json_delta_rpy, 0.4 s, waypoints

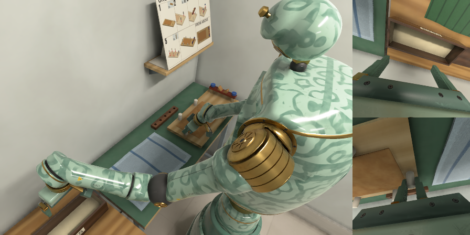R 386 -194 53, 51 -4 -86, 9 100 0, 20. L 530 418 180, 26 -1 -97, 0 100 -1, 110. Base. Camera 67 578 882, 33 -67 -67, -87 -49 6

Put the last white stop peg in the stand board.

{"right": {"position": {"x": 0.2, "y": 0.0, "z": -3.4}, "rotation": {"roll": 0.2, "pitch": -0.5, "yaw": 0.0}, "grip": 0.31}, "left": {"position": {"x": 0.1, "y": 0.0, "z": 0.0}}}
